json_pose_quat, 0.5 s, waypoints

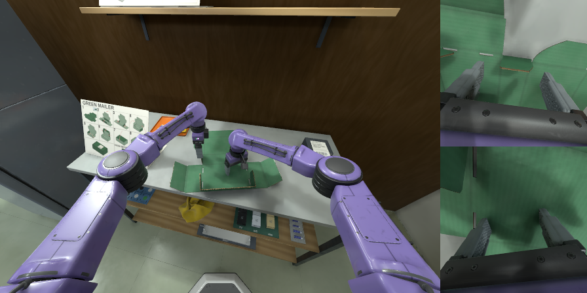R 593 -76 15, 1 0 -100, -44 90 0, 81. L 661 100 100, 0 0 -100, 100 3 0, 94. Base. Head 0 44. Camera 130 0 623, 72 0 -69, 0 -100 0
{"right": {"position": [0.593, -0.076, 0.015], "rotation": [0.003, -0.228, 0.974, 0.001], "gripper": 0.081}, "left": {"position": [0.661, 0.100, 0.100], "rotation": [0.000, 0.696, 0.718, 0.000], "gripper": 0.094}, "base": [0.000, 0.000, 0.000], "head": [0.002, 0.767]}

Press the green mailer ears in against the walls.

{"right": {"position": [0.592, -0.076, 0.007], "rotation": [0.001, -0.229, 0.973, 0.001]}, "left": {"position": [0.662, 0.101, 0.059], "rotation": [-0.003, 0.685, 0.729, 0.002]}}
